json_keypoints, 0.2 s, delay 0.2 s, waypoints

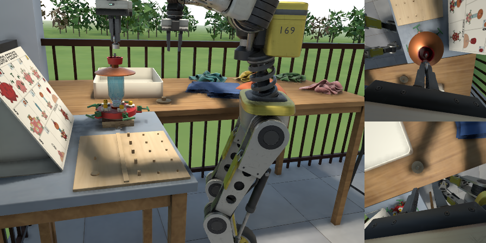R 323 -240 1049, 0 0 -100, -98 -21 0, 36. L 491 37 1100, 0 0 -100, 100 -3 0, 5. Base. Camera 157 1058 1163, 9 -94 -32, -99 -10 3
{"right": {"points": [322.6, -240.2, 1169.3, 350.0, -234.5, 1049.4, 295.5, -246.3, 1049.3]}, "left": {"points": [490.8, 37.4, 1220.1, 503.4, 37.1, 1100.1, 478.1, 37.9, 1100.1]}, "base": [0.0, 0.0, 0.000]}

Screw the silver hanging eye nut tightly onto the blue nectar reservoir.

{"right": {"points": [323.2, -239.6, 1169.0, 350.5, -234.0, 1049.0, 296.0, -245.9, 1049.0]}, "left": {"points": [489.8, 55.3, 1212.5, 499.6, 54.8, 1092.4, 479.7, 55.7, 1092.5]}, "base": [-0.1, 0.0, 0.000]}
